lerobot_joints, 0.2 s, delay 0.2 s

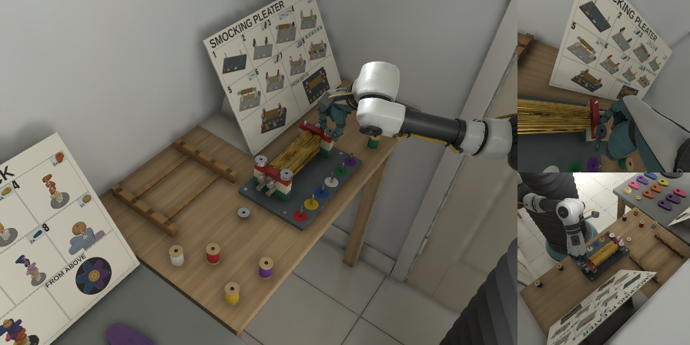R joints 8 21 92 -12 -80 61, 448 -445 95, 0 -1 -100, 50 -87 1, 17, tips 13 24 125, 18 68 126, 6 44 70, -10 42 62, -22 41 56. Torso joints 408. Base. Camera 536 402 789, 6 -70 -71, -99 -12 3
{"j1.pos": 8.2, "j2.pos": 20.7, "j3.pos": 91.6, "j4.pos": -11.9, "j5.pos": -80.5, "j6.pos": 60.7, "grip.pos": 18, "thumb_x.pos": 12.9, "thumb_y.pos": 23.8, "thumb_z.pos": 124.8, "index_x.pos": 17.7, "index_y.pos": 68.2, "index_z.pos": 125.7, "middle_x.pos": 6.4, "middle_y.pos": 44.2, "middle_z.pos": 69.6, "ring_x.pos": -10.1, "ring_y.pos": 41.6, "ring_z.pos": 61.7, "little_x.pos": -21.8, "little_y.pos": 40.7, "little_z.pos": 55.7, "t1.pos": 407.7, "forward.pos": 0.0, "left.pos": 0.0, "turn_left.pos": 0.0}

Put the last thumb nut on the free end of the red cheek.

{"j1.pos": 8.2, "j2.pos": 20.7, "j3.pos": 91.6, "j4.pos": -11.9, "j5.pos": -80.5, "j6.pos": 60.6, "grip.pos": 22, "thumb_x.pos": 15.0, "thumb_y.pos": 21.7, "thumb_z.pos": 123.8, "index_x.pos": 16.0, "index_y.pos": 72.1, "index_z.pos": 125.0, "middle_x.pos": 6.4, "middle_y.pos": 43.2, "middle_z.pos": 74.6, "ring_x.pos": -10.1, "ring_y.pos": 39.6, "ring_z.pos": 65.7, "little_x.pos": -21.8, "little_y.pos": 40.7, "little_z.pos": 57.6, "t1.pos": 407.7, "forward.pos": -0.2, "left.pos": 0.0, "turn_left.pos": 0.0}
